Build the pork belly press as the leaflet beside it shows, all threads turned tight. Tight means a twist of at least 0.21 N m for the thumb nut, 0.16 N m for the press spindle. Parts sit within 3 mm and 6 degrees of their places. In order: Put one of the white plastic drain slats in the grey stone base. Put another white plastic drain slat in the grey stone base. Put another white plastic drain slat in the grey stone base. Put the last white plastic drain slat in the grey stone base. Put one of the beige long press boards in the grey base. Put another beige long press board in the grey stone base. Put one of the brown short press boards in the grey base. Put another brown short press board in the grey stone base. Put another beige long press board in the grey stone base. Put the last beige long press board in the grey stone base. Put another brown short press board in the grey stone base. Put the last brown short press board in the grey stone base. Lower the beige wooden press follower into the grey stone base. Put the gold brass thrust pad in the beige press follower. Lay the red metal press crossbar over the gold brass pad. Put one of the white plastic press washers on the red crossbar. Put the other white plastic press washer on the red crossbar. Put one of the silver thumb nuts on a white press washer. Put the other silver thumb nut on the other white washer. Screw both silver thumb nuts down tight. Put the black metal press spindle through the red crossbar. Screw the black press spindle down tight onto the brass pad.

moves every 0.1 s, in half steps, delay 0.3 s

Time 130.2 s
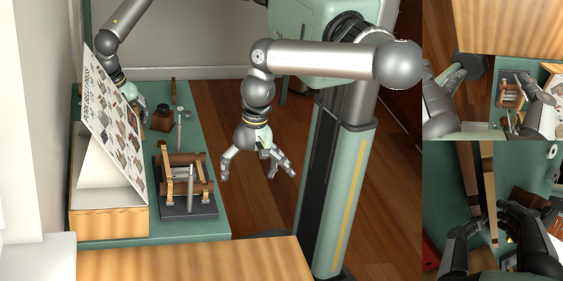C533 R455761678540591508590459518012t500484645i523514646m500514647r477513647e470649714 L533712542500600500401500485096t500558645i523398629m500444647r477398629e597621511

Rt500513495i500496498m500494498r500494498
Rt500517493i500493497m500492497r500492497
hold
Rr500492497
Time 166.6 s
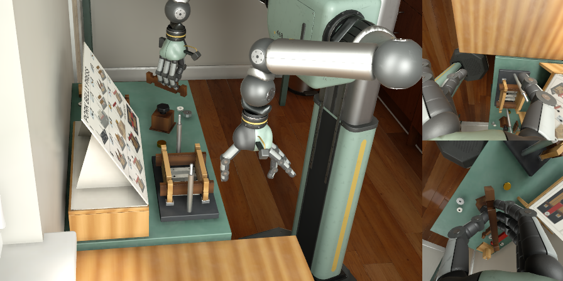C533 R484717663497600497451496413009t500486645i523511647m500512646r477513646e481621734 L533712542500600500401500485096t500558645i523398629m500444647r477398629e597620511

R532470399498458499500e493472399
R533476400497458501500e498478399
R535486401497458501500e500488398
R532508411497462501500e502500403
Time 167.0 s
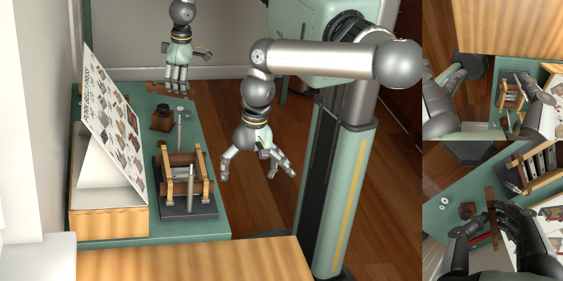C533 R490710640499600496481496402009t500486645i523511647m500512646r477513646e478613711 L533712542500600500401500485096t500558645i523398629m500444647r477398629e597620511

R528534422497468501500
R520566445498480499500
R514588466498490499500
R507590488
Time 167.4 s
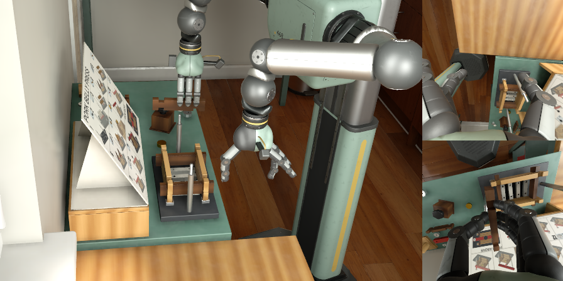C533 R497712619500600495510495401009t500486645i523511647m500512646r477513646e478612690 L534712542500600500401500485096t500558645i523398629m500444647r477398629e597620511

R503580499
R501558503
R501536503
R501516503
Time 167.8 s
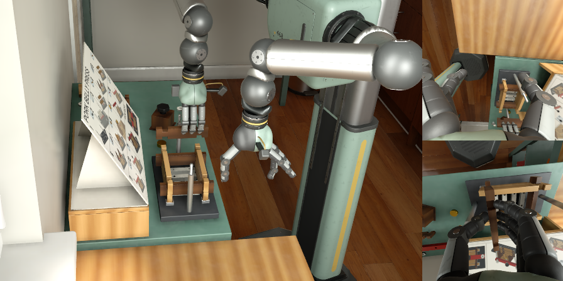C533 R499731614501600495514494401009t500486645i523511647m500512646r477513646e475625680 L533712542500600500401500486096t500558645i523398629m500444647r477398629e597620511

hold
hold
hold
hold
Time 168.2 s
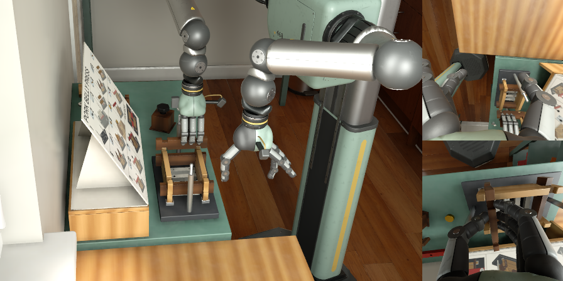C533 R499736614501600494514494401009t500486645i523511647m500512646r477513646e474629679 L534712542500600500401500485096t500558645i523398629m500444647r477398629e597620511

hold
hold
R502498505
hold
R500498504
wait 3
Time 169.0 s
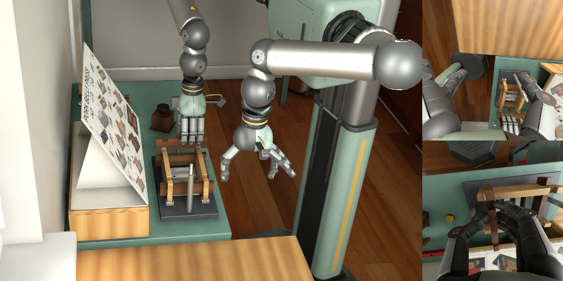C533 R499736615501600494514494401009t500486645i523511647m500512646r477513646e474628680 L533712542500600500401500485096t500558645i523398629m500444647r477398629e597620511

R503500504496502500500
R502502505491504500500
R501502507491502500500
R499502506494500499500
R501504503
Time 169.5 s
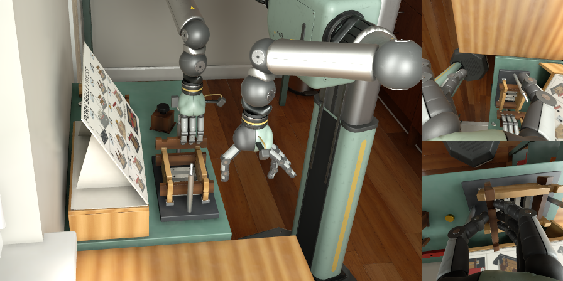C533 R499736615501600492513492401009t500486645i523511647m500512646r477513646e473629682 L534712542500600500401500486096t500558645i523398629m500444647r477398629e597620511

R502506501
R504508502
R503510504
R501508503
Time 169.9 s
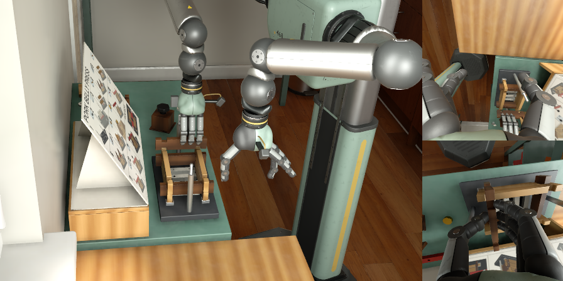C533 R498737615502599488513488402009t500486645i523511647m500512646r477513646e473631684 L533712542500600500401500486096t500558645i523398629m500444647r477398629e597620511

R501508503
R501508503
R501508503
R501508503
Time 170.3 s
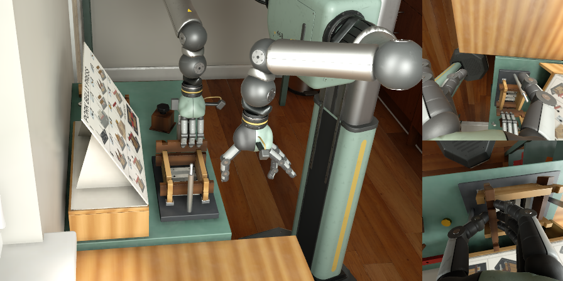C533 R499740615502599488513488402009t500486645i523511647m500512646r477513646e472632684 L533712542500600500401500485096t500558645i523398629m500444647r477398629e597620511

R501508503
hold
R501500503
hold
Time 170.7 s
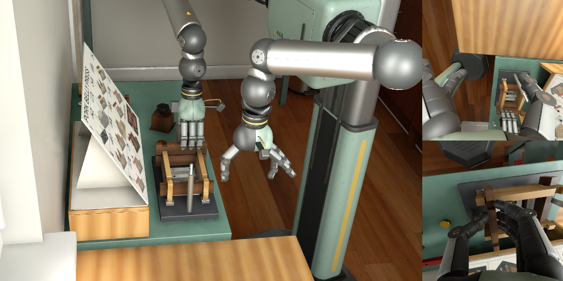C533 R499742615502599489513488401009t500486645i523511647m500512646r477513646e472634683 L533712542500600500401500486096t500558645i523398629m500444647r477398629e597620511

hold
Rt500507497i500496499m500496499r500496499
Rt500501500i500499500m500499500r500499500
Rt500499500i500501500m500501500r500501500
hold
Rt500499500i500501500m500501500r500501500
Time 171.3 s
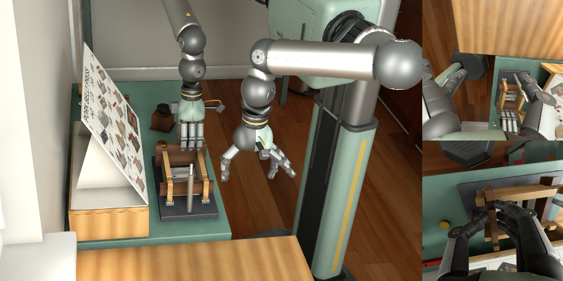C533 R499742615502599488513488402010t500485645i523511647m500512647r477513647e472634683 L534712542500600500401500485096t500558645i523398629m500444647r477398629e597620511

Ri500501500m500502500r500502500
Rt500495500i500506500m500505500r500505500
Rt500493500i500509500m500506500r500506500
Rt500495500i500507500r500504500
Rt500498500i500503500
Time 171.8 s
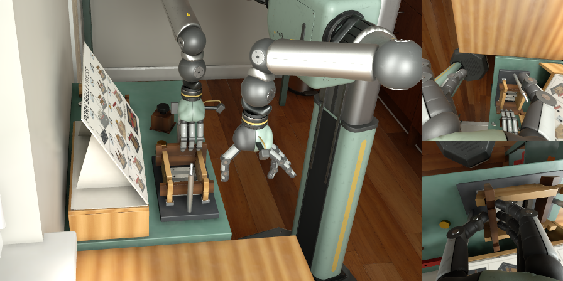C533 R499742615502599489513488401015t500482645i523514647m500515647r477516647e472634683 L533712542500600500401500486096t500558645i523398629m500444647r477398629e597620511

hold
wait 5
R501490503
R501474503
R501452503
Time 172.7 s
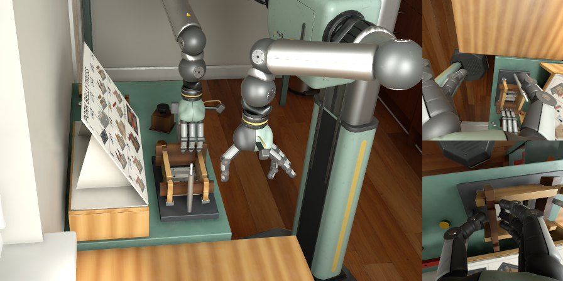C533 R499742615502599488513488401024t500478645i523520647m500520647r477520647e472634683 L533712542500600500401500485096t500558645i523398629m500444647r477398629e597620511

R503432504
R501418507e508450523
R495410518e511442535
R489422533e509450550
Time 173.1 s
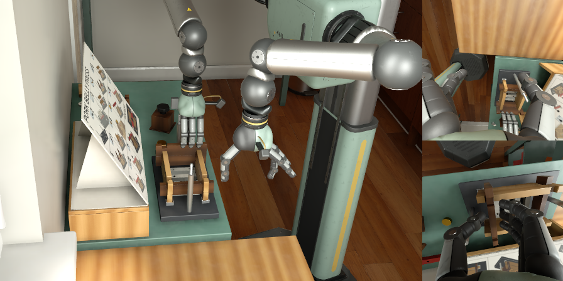C533 R499735615502599488513488402024t500478645i523520647m500520647r477520647e473628686 L533712542500600500401500485096t500558645i523398629m500444647r477398629e597620511

R482444550e506466565
R476476566502492501500
R468506580508476502500
R464526588512460502500
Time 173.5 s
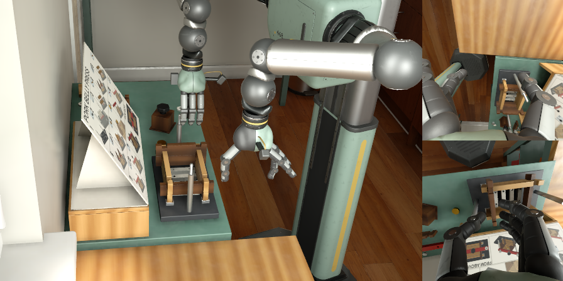C533 R497718620502599488513488402024t500478645i523520647m500520647r477520647e475618697 L534713542500600500401500485096t500558645i523398629m500444647r477398629e597620511

R464536588514448503500e501506541
R463540587517442502500
R459540585518442501500
R456540586519442499500
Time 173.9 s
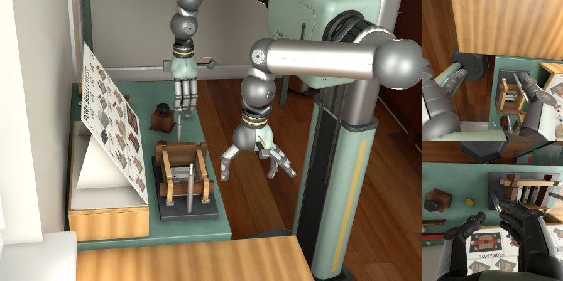C533 R489719637502600494534494406024t500478645i523520647m500520647r477520647e475618710 L533712542500600500401500486096t500558645i523398629m500444647r477398629e597620511

R453538584517440498500
R449538582516440495500e501508512
R448538579517442493500e499506506
R446538575516442491500e497510501
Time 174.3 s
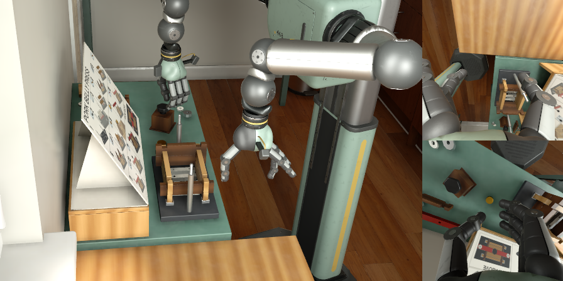C533 R480728656502600509571504430024t500478645i523520647m500520647r477520647e475621716 L533712542500600500401500485096t500558645i523398629m500444647r477398629e597620511

R444538574517442489500e495512493
R440536574518440487500e491526495
R437534571517442486500e489534494
R437534566514452487500
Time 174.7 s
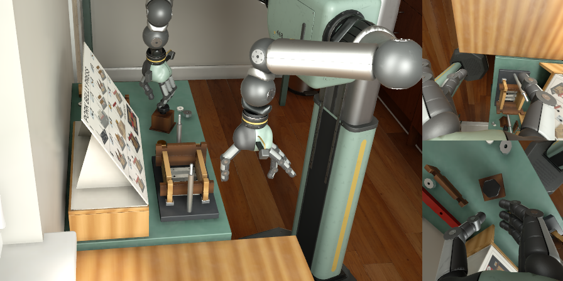C533 R468737674503598522595504468024t500478645i523520647m500520647r477520647e474623717 L533712542500600500401500485096t500558645i523398629m500444647r477398629e597620511

R440530561509466491500
R447528551506480494500e494534511
R462522536e495536513
R478522524
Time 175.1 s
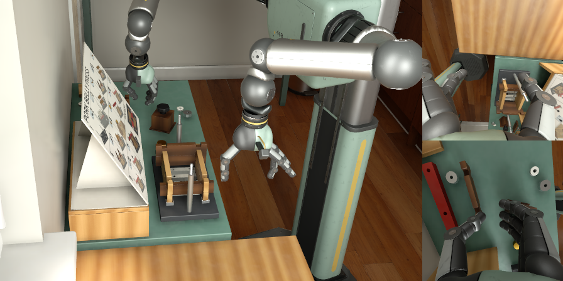C533 R454745689502594533600495506024t500478645i523520647m500520647r477520647e473629717 L533712542500600500401500486096t500558645i523398629m500444647r477398629e597620511

R490524510
R498518504
R503508499
R503500499
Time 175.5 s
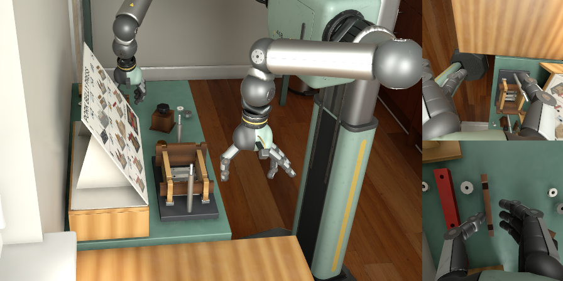C533 R446751696503594535599493512024t500478645i523520647m500520647r477520647e472635719 L533712542500600500401500485096t500558645i523398629m500444647r477398629e597620511

hold
hold
R499516502500498500500e497520501
R496532503t500503500i500497500m500498500r500498500e495538497
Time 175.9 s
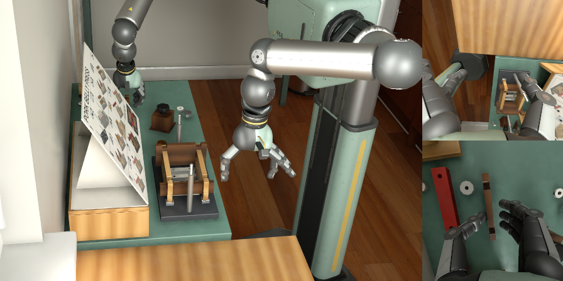C533 R446753696502594535599493512024t500478645i523520647m500520647r477520647e472636719 L533712542500600500401500485096t500558645i523398629m500444647r477398629e597620511

R498536504t500506500i500494500m500494500r500495500e495536493
R500528500t500506500r500495500
R503516499t500506500i500494500m500494500r500495500
Rt500506500i500494500m500494500r500495500
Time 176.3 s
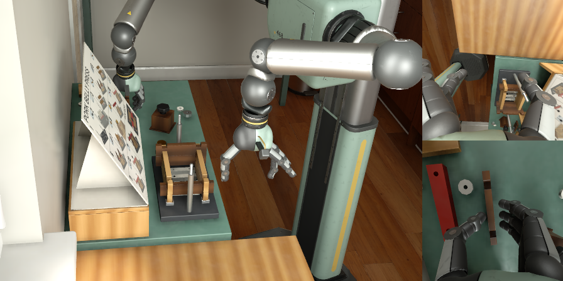C533 R445758696502594535599493512021t500480645i523518647m500518647r477518647e471641719 L533712542500600500401500485096t500558645i523398629m500444647r477398629e597621511

R502498501499500502500t500506500i500494500m500494500r500495500
Rt500501499i500499499m500499499r500494499
Rt500507496i500497498m500497498r500497498
Rt500514494i500494497m500494497r500495498
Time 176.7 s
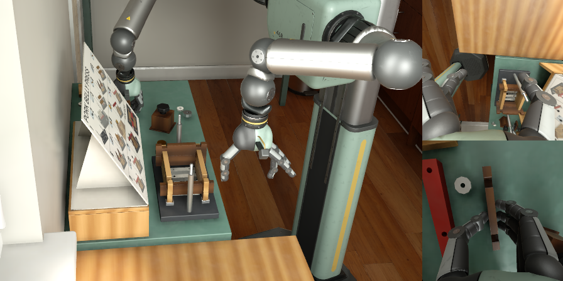C533 R446760696502594535599494513011t500484646i523512648m500513648r477513647e471642718 L533712542500600500401500486096t500558645i523398629m500444647r477398629e597621511

Rt500518492i500491497m500492497r500494497
hold
Rr500493497
hold
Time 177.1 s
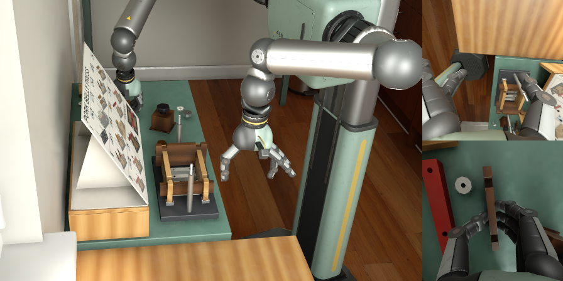C533 R445760696501594535599494513009t500485645i523512647m500512647r477512647e471642718 L533712542500600500401500485096t500558645i523398629m500444647r477398629e597621511

hold
hold
R503498499
hold
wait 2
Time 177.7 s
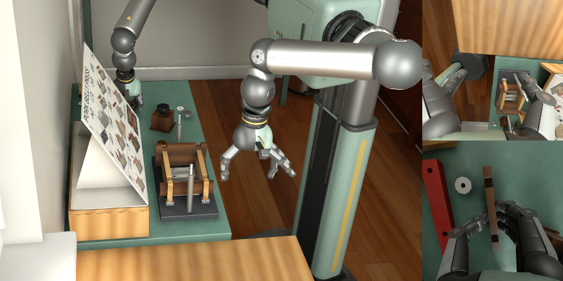C533 R445760696501594535599494513009t500486645i523512647m500512647r477512646e471642718 L533712542500600500401500486096t500558645i523398629m500444647r477398629e597621511

R502480501
R502460501
R502436501
R503416504
R504402500
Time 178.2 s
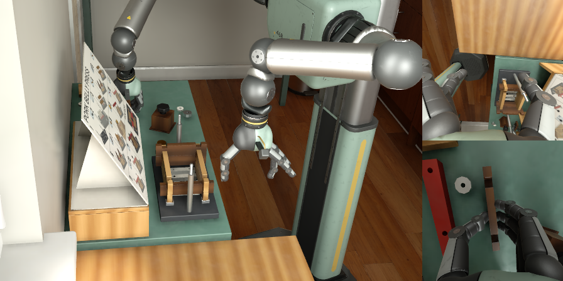C533 R445758696501594535599494513009t500486645i523512647m500512647r477512646e472640720 L533712542500600500401500486096t500558645i523398629m500444647r477398629e597621511

R506394497500498500500e516440513
R514394487498490499500e521420502
R525398475497480496500e522424496
R540414456496470495500e522432489
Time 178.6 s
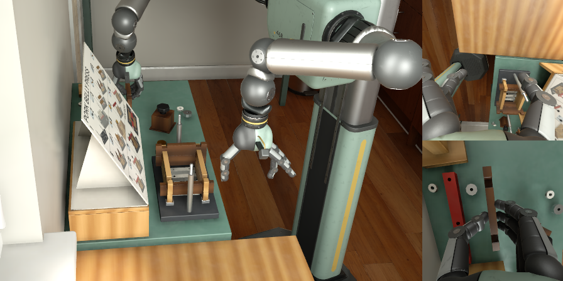C533 R446739696501594534599494513009t500486645i523512647m500512647r477512646e475629725 L533712542500600500401500485096t500558645i523398629m500444647r477398629e597620511

R553430440495464497500e520436479
R563450429495460497500e514450469
R567468422495460497500e507466461
R567478418496460498500
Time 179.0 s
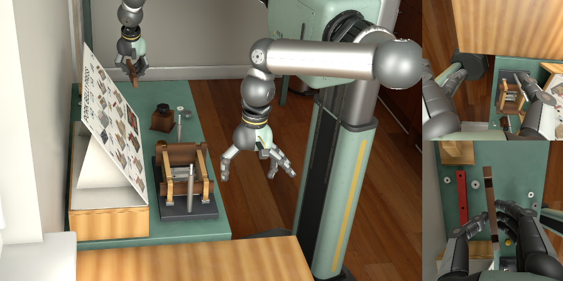C533 R452719688497595531595493530009t500486645i523512647m500512647r477512646e480612724 L533712542500600500401500485096t500558645i523398629m500444647r477398629e597620511

R566482415496460498500
R563486411496460498500
R562490411496460498500
R558492409497460501500e507482415
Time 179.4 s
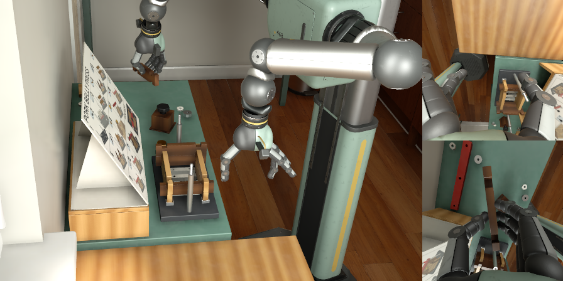C533 R466712671489596526581493558009t500486645i523512647m500512647r477512646e481606714 L533712542500600500401500485096t500558645i523398629m500444647r477398629e597620511

R552494408499460502500e512482409
R548494406499460502500e515488408
R547498405499462502500e517494409
R545502404501460503500e522498405
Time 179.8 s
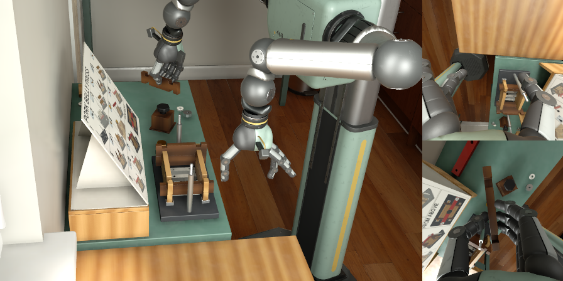C533 R479710650482596520560494580009t500486645i523512647m500512647r477512646e483602695 L533712542500600500401500485096t500558645i523398629m500444647r477398629e597620511

R540504404501460503500e528504406
R537506402502460505500e533506409
R534508403502462505500e539508410
R533510400503460506500
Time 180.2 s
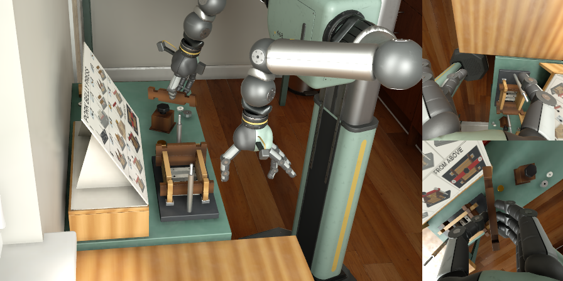C533 R488710628475596515533494594009t500486645i523512647m500512647r477512646e488601674 L533712542500600500401500485096t500558645i523398629m500444647r477398629e597620511

R531512401503462506500
R528518401504466505500
R524528404503472504500
R519548417
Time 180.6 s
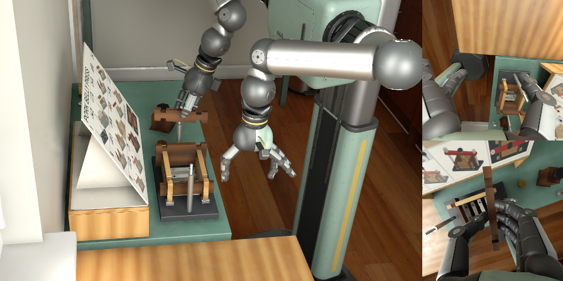C533 R495712605468594509504492600009t500486645i523512647m500512647r477512646e498603654 L534712542500600500401500485096t500558645i523398629m500444647r477398629e597620511

R514566432499496502500e519578435
R509574457e495594454
R506572480e486590472
R502556496e491562484
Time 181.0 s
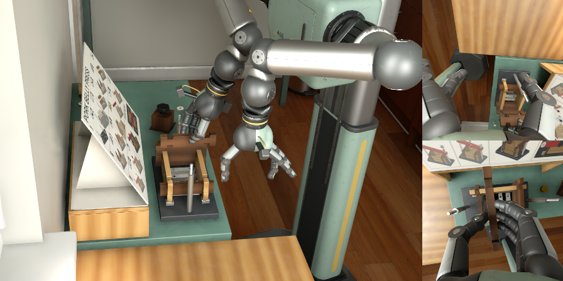C533 R500721585465593506488489599009t500486645i523512647m500512647r477512646e506615638 L534712542500600500401500485096t500558645i523398629m500444647r477398629e597620511

R501534503e495536493
R501514503t500515493i500491496e500514496
hold
hold
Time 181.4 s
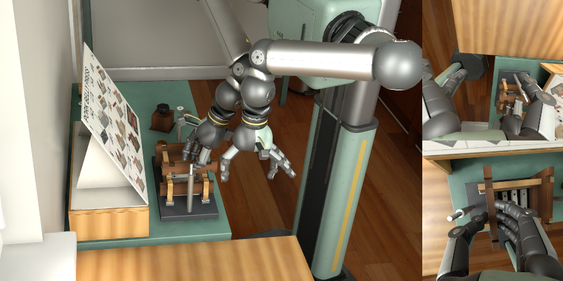C533 R501735580464593505488490599009t500486645i523512647m500512647r477512646e504629634 L533712542500600500401500486096t500558645i523398629m500444647r477398629e597620511

hold
hold
hold
hold
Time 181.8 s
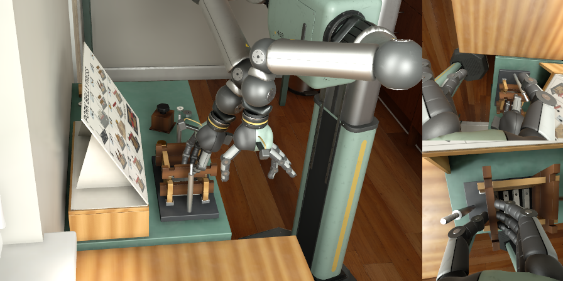C533 R501737580464593505488490599009t500486645i523512647m500512647r477513646e504629634 L534712542500600500401500485096t500558645i523398629m500444647r477398629e597620511

R500498504
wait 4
R498500504500502500500
R497500505
R497500505498502499500
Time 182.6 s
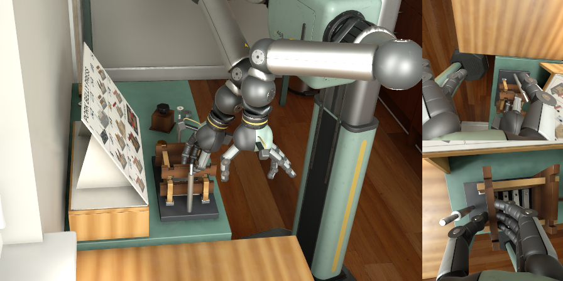C533 R501737580464593505488490599009t500486645i523512647m500512647r477513646e504629634 L533712542500600500401500486096t500558645i523398629m500444647r477398629e597620511

R498500504498502499500
hold
R501502503
R501504503
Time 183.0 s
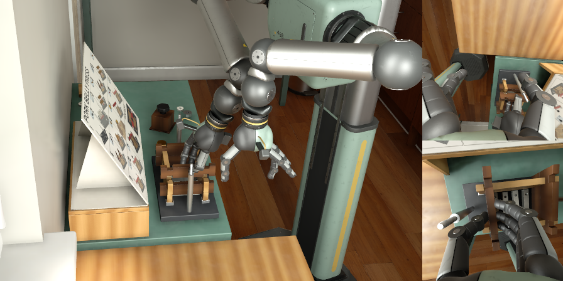C533 R500737581465593505489490599009t500486645i523512647m500512647r477513646e503629634 L533712542500600500401500485096t500558645i523398629m500444647r477398629e597620511

R501506503
R501508503
R503510504
R503508504
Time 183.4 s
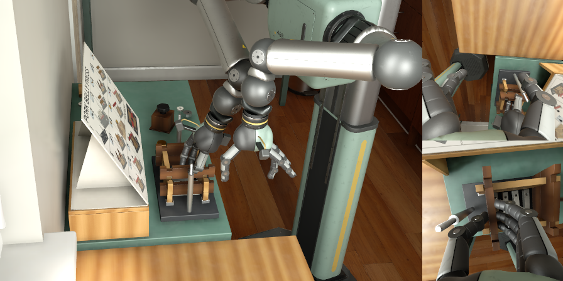C533 R500738580465593505489490599009t500486645i523512647m500512647r477513646e503630634 L534712542500600500401500486096t500558645i523398629m500444647r477398629e597620511

R501508503
R501508503
R501508503
R501508503
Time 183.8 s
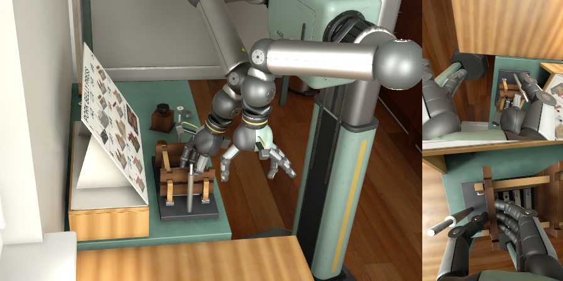C533 R500740580465593505489491599009t500486645i523512646m500512647r477512646e503632634 L534712542500600500401500485096t500558645i523398629m500444647r477398629e597620511

R501508503
R501498503
hold
hold
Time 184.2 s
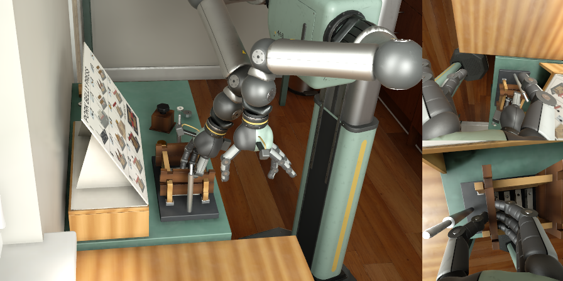C533 R500742580464593505489491599008t500486645i523512646m500512647r477513646e504632633 L534712542500600500401500485096t500558645i523398629m500444647r477398629e597620511

Rt500514494m500491497r500491497
hold
hold
R500500504
R498504504
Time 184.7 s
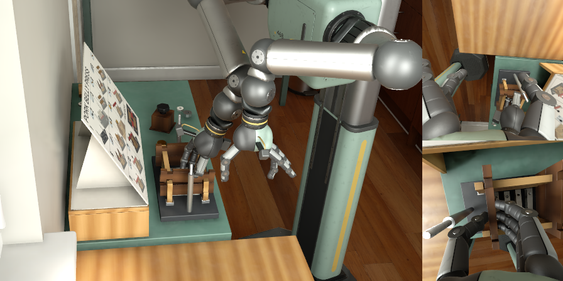C533 R500741580465593505489490599009t500486645i523512646m500512647r477513647e504632633 L534712542500600500401500486096t500558645i523398629m500444647r477398629e597620511

R498506504
hold
R498506504
hold
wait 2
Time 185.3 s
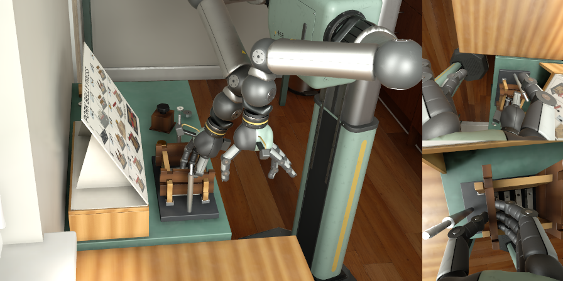C533 R500742580465593505489491599009t500486645i523512646m500512647r477513647e503632633 L534712542500600500401500485096t500558645i523398629m500444647r477398629e597620511

R500502504
R500498504
R498494504
R498490504
R500488504
R503486504500502500500
R501488503
